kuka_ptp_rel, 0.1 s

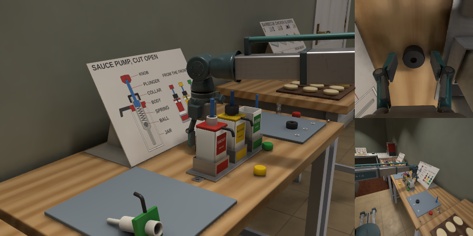R joints -8 85 147 147 0 -85 -81, 793 111 22, 0 0 -100, -100 1 0, 58. Torso joints 639. Base. Camera 225 993 425, 57 -77 -29, -80 -59 -1

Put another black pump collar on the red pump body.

; hold
